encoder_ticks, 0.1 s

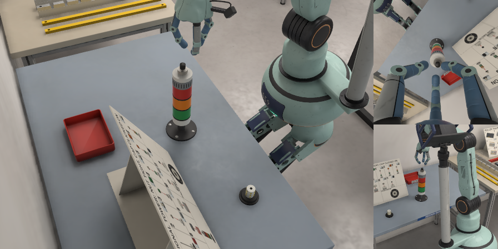R joints -10 -1 88 -2 82 -6, 403 67 1113, -1 0 -100, 96 28 -1, 29, tips 0 -25 146, 18 11 146, -18 11 146. Torso joints 166. Base. Camera 768 804 1712, -29 -61 -74, -91 41 2
1932,2034,3053,2029,2985,1979,29,0,-25,146,18,11,146,-18,11,146,166,0,0,2048

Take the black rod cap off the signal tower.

1945,2052,3034,2032,2986,2043,18,0,-17,144,11,6,143,-11,6,143,166,0,0,2048
